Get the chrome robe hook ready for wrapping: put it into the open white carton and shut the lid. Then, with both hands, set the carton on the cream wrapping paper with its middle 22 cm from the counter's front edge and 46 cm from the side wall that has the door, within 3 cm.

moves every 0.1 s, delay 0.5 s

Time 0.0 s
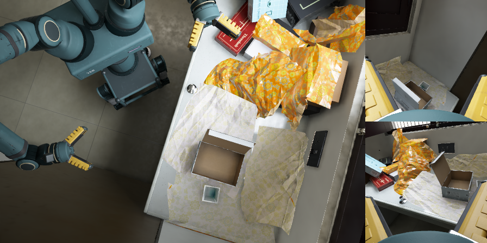C585 R426726247598507518518501402087e356660291 L526675318532507406406488467087e460645426

hold
R500503500 L500503500
R500510500e500509500 L500510500e500509500
R500518500e500518500 L500518500e500518500
R500525500e500524499 L500525500e500523499
R500525500e500524498 L500526500e501521498
R500524500e500523498 L500525500e501521499
R500520500e500521501 L500520499e500522501
R500512500e500516504 L500511500e499521503
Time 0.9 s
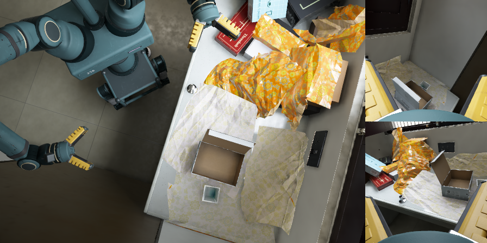C585 R426730247598507518518501402087e356664290 L526679318532507406406488467087e460648426

hold
hold
L500500500
hold
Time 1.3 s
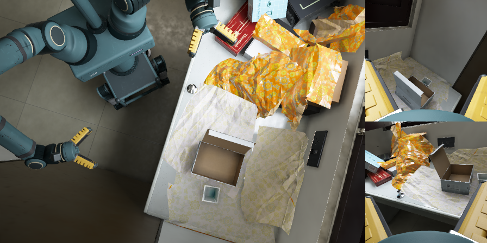C585 R426740247598507518518501402087e356673290 L526689318532507406406488467087e460657425

hold
R508505507500501503500
R517510515500502506496
R528515523500504509500
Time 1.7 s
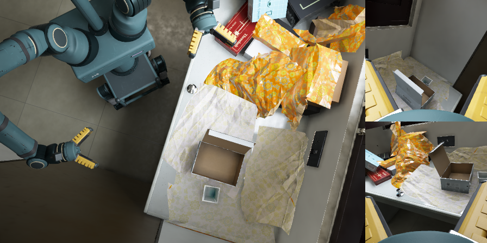C585 R426741247598507518518501402087e356675291 L526690318532507406406488467087e460660426

R533519527501505511494
R537521531501506512500
R538522532501506513496
R538522533500505513500
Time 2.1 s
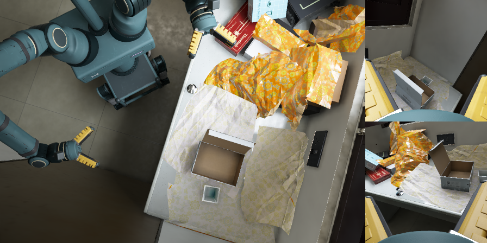C585 R429743250598511517517502401087e356674292 L526690318532507406406488467087e460660426

R538522533500505514497
R538521532501506514500
R538521532501506513497
R538522533501506513500
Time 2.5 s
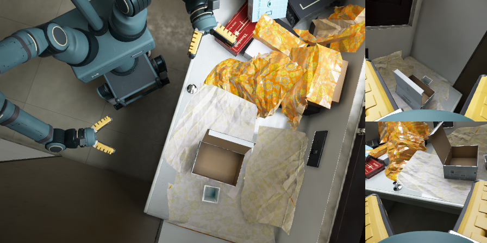C585 R443751262596526509508505400078e361671294 L526690318532507406406488467087e460660426

R537522532500506513496
R537522532500506513500
R538522532501506513496
R538521531501506513500
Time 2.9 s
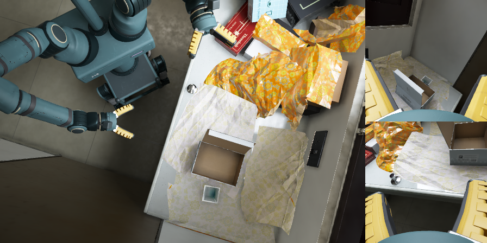C585 R459760275590543503500507400073e370670294 L526690318532507406406488467087e460660426

R537520531501506513497
R534519530500506512500e559497539
R532518528500505511500e559498549
R533518527500505511496e557501558
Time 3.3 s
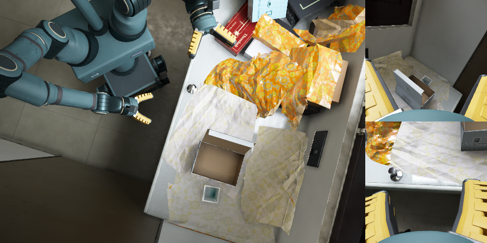C585 R474769289581559496491506401067e389669296 L526690318532507406406488467087e460660426

R535518529500506512500e555507562
R536520532501506512496e549513559
R535519531501505512500e541517550
R530517526500504510500
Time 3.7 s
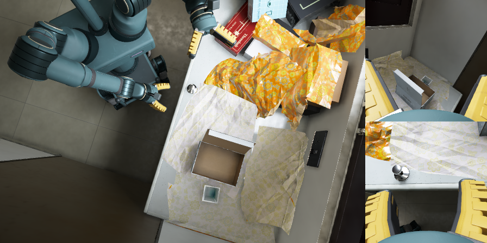C585 R488777301569572492483505402066e413669310 L526690318532507406406488467087e460660426

R523512519500504508500
R513508511
R505503504500501502500
R501501501500500500497
